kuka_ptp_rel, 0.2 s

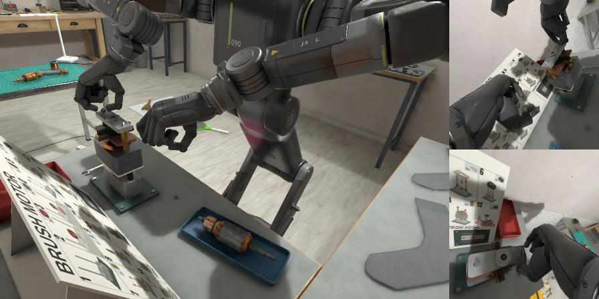R joints 97 29 -102 114 61 -101 125, 446 -121 1023, 1 1 -100, 77 -64 0, 8, tips 17 31 106, 18 63 108, 6 44 74, -10 40 66, -21 39 60. L joints 107 51 -125 128 22 -36 82, 438 102 1019, 25 -18 -95, -78 55 -31, 10, tips 17 -29 106, 18 -65 108, 6 -43 74, -10 -40 66, -21 -39 59. Torso joints 361. Base. Camera 694 490 1303, -64 -56 -52, -69 72 6

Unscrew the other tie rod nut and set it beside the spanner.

R: PTP_REL {A1 6.37, A2 -7.23, A3 -7.38, A4 -8.65, A5 15.71, A6 -0.79, A7 18.96}
L: PTP_REL {A1 0.56, A2 0.07, A3 -0.07, A4 0.27, A5 0.49, A6 -0.07, A7 -0.16}
L: GRIP(10.3)
SET_torso({t1 -2.3})
